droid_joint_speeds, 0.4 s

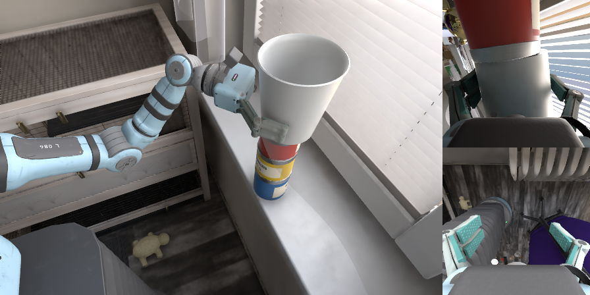R joints -26 147 120 131 -41 24, 337 -321 1065, 0 0 -100, 0 -100 0, 120. L joints 49 15 88 68 -66 139, 612 129 1229, 68 -73 -7, 73 67 13, 112. Torso joints 388. Camera 364 -165 1577, 20 59 -78, 93 -37 -3

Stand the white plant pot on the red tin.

[0.00, 0.00, 0.00, 0.01, 0.00, -0.01, 0.00, 0.01, 0.00, -0.02, -0.01, -0.01, 0.00, 0.00, 0.000]
